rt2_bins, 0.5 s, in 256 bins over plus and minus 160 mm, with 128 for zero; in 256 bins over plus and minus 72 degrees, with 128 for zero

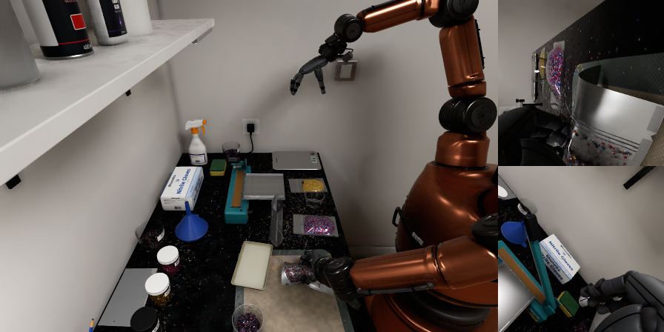R 522 -237 413, 0 0 -100, 100 0 0, 81, tips 13 -10 103, 18 89 104, 3 90 105, -11 90 102. L 549 176 16, 50 -18 -85, 28 96 -4, 39, tips 13 -14 105, 18 -66 106, 3 -67 105, -10 -62 102. Camera 662 703 717, 6 -84 -54, -100 -5 -3

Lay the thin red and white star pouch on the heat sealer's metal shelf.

0 128 128 128 128 128 128 0 128 128 128 128 128 128 128 128 128 128 128 128 126 129 143 128 128 128 140 128 128 128 128 128 128 128 130 128 128 129 128
